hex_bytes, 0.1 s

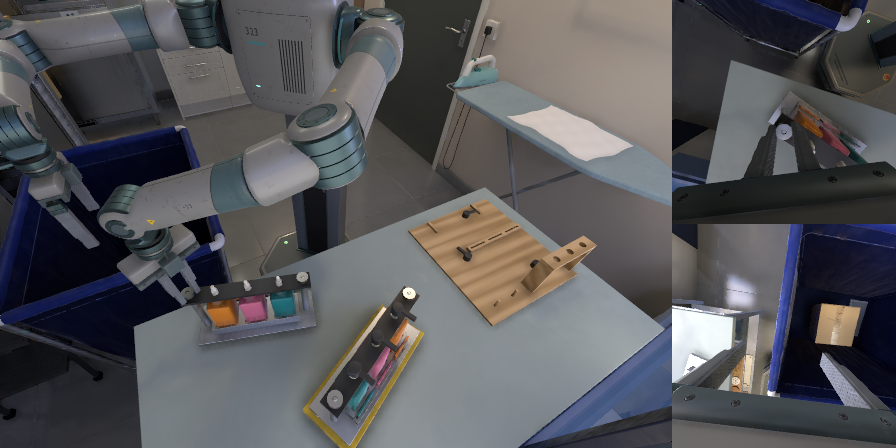R -598 559 505, 0 100 0, -46 0 89, 128. L -328 612 344, 0 100 0, 60 0 80, 25. Base. Camera 789, 1 74 67, 100 -1 0

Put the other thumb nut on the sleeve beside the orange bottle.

800800800800800800000800800800800800A91D77800800800
